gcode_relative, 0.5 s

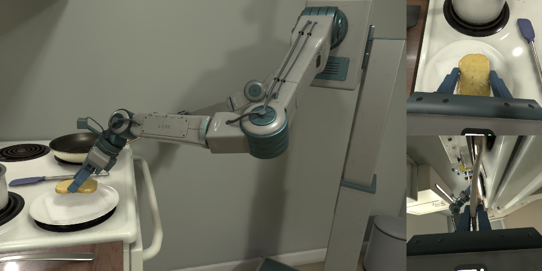R 648 235 1002, -7 100 -7, -10 -8 -99, 12. L 550 717 994, 49 41 -77, 65 -76 0, 59. Camera -91 1184 1363, 46 -84 -29, -86 -50 5

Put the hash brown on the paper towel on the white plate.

T1 G91 G1 X0.0 Y0.1 Z0.0 A0.0 B0.0 C0.0 S8.4
T2 G91 G1 X-4.8 Y4.8 Z-30.2 A0.2 B0.3 C0.4 S88.2
